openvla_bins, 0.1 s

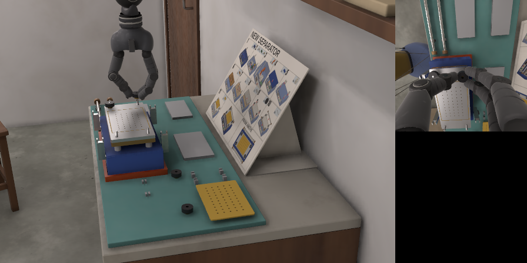R -170 -112 1483, 1 91 41, 100 -5 8, 13, tips 0 -18 175, 15 17 177, -15 18 178. Base. Camera 650, -2 -91 -41

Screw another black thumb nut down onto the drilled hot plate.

128 130 129 128 128 128 1 128 128 128 128 128 128 128 128 128 128 128 128
